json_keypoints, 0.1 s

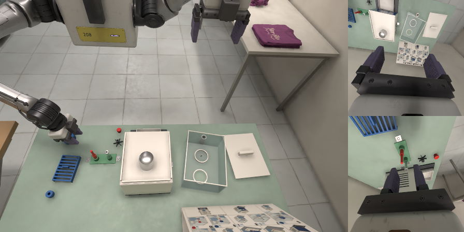R 508 -88 183, 2 24 -97, -100 8 0, 35. L 477 391 637, 0 0 -100, 0 100 0, 94. Base. Camera 894 244 877, -58 10 -81, 6 99 8
{"right": {"points": [505.1, -117.6, 298.9, 535.1, -90.5, 182.5, 480.0, -86.2, 182.5]}, "left": {"points": [477.1, 391.1, 757.3, 477.1, 448.0, 637.2, 477.1, 334.0, 637.3]}, "base": [0.0, 0.0, 0.000]}

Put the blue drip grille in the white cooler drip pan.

{"right": {"points": [534.9, -158.5, 291.6, 564.7, -134.5, 174.6, 509.6, -129.7, 174.6]}, "left": {"points": [477.2, 391.1, 756.9, 477.1, 448.1, 636.9, 477.2, 334.1, 637.0]}}
